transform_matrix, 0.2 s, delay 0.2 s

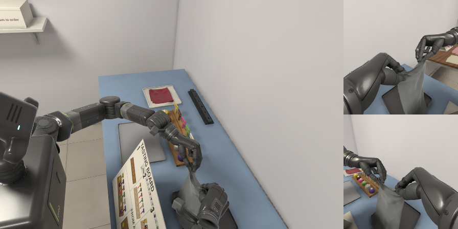R 535 -84 1105, 7 69 -72, 84 35 42, 0, tips 15 41 125, 24 50 126, 7 49 127, -10 43 56, -22 42 51. L 535 16 1089, 8 -69 -72, -84 34 -41, 0, tips 14 -38 126, 25 -51 126, 6 -50 127, -10 -43 56, -22 -42 51. Base. Camera 279 -419 1770, 25 71 -66, 96 -27 7
right matrix: -0.538 0.840 0.074 0.535 0.638 0.348 0.687 -0.084 0.551 0.417 -0.723 1.105; gripper: 0.000; thumb: 0.015 0.041 0.125; index: 0.024 0.050 0.126; middle: 0.007 0.049 0.127; ring: -0.010 0.043 0.056; little: -0.022 0.042 0.051
left matrix: -0.531 -0.844 0.077 0.535 -0.641 0.340 -0.688 0.016 0.555 -0.415 -0.721 1.089; gripper: 0.000; thumb: 0.014 -0.038 0.126; index: 0.025 -0.051 0.126; middle: 0.006 -0.050 0.127; ring: -0.010 -0.043 0.056; little: -0.022 -0.042 0.051
base: 0.000 0.000 0.000

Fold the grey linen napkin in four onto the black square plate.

right matrix: -0.552 0.830 0.072 0.556 0.631 0.360 0.688 -0.084 0.545 0.425 -0.723 1.094; thumb: 0.020 0.077 0.105; index: 0.018 0.031 0.117; middle: 0.003 0.030 0.114; little: -0.021 0.041 0.052
left matrix: -0.550 -0.831 0.077 0.556 -0.636 0.357 -0.684 0.016 0.541 -0.425 -0.726 1.077; thumb: 0.020 -0.079 0.105; index: 0.018 -0.032 0.117; middle: 0.004 -0.031 0.115; little: -0.021 -0.042 0.051
